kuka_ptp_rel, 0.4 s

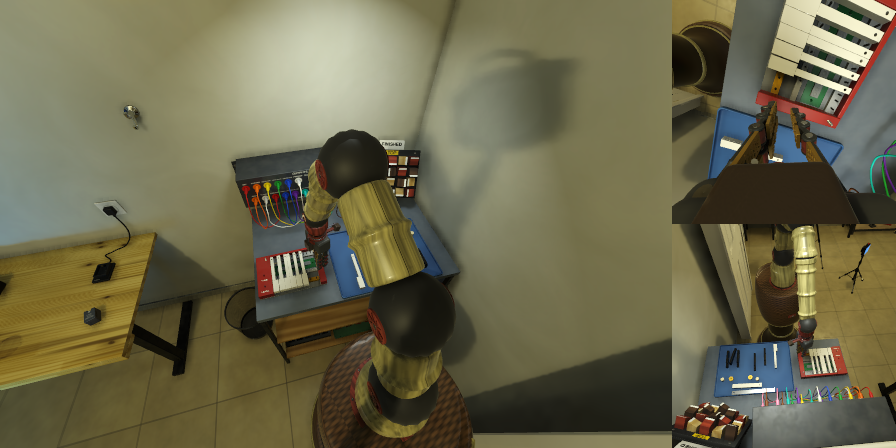R joints 11 16 37 99 1 28 -105, 521 -91 100, 0 1 -100, 100 5 0, 21. Torso joints 276. Base. Camera 42 148 963, 54 -36 -76, -55 -84 0

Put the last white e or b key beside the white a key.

PTP_REL {A1 5.70, A2 -2.04, A3 0.81, A4 2.43, A5 -0.13, A6 -1.39, A7 29.09}
